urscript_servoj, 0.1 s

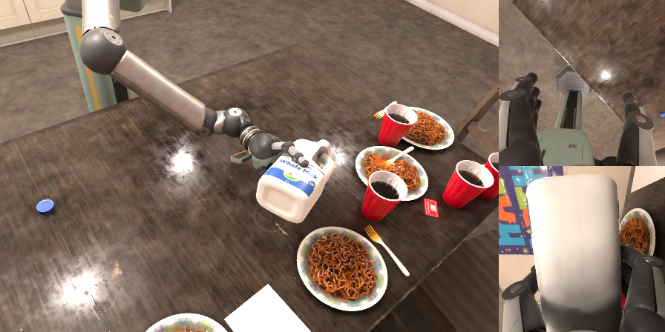R joints 73 73 -109 82 39 -55 -97, 663 -706 177, 71 -71 2, -4 -7 -100, 84, tips 0 -56 145, 23 47 147, 0 46 147, -23 47 147. L joints 156 -11 -129 75 -55 76 -93, 480 -75 422, 0 0 -100, 0 -100 0, 126, tips 0 76 145, 23 -74 147, 0 -74 147, -23 -74 147. Torso joints 631. Camera 565 -1267 805, -1 68 -73, 99 13 10
servoj([1.2692, 1.2761, -1.9109, 1.4326, 0.6839, -0.9548, -1.6946]) # right
rq_move(85) # right
set_thumb([0.000, -0.056, 0.145]) # right
set_index([0.023, 0.047, 0.147]) # right
set_middle([0.000, 0.046, 0.147]) # right
set_ring([-0.023, 0.047, 0.147]) # right
servoj([2.7267, -0.1919, -2.2509, 1.3080, -0.9574, 1.3178, -1.6252]) # left
rq_move(0) # left
set_thumb([0.000, 0.076, 0.145]) # left
set_index([0.023, -0.074, 0.147]) # left
set_middle([0.000, -0.074, 0.147]) # left
set_ring([-0.023, -0.074, 0.147]) # left
set_torso([0.631])

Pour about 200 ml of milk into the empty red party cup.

servoj([1.2709, 1.2776, -1.9104, 1.4362, 0.6857, -0.9559, -1.6978]) # right
rq_move(114) # right
set_thumb([0.000, -0.013, 0.139]) # right
set_index([0.023, 0.021, 0.144]) # right
set_middle([0.000, 0.020, 0.144]) # right
set_ring([-0.023, 0.020, 0.144]) # right
servoj([2.7272, -0.1894, -2.2491, 1.3110, -0.9581, 1.3156, -1.6245]) # left
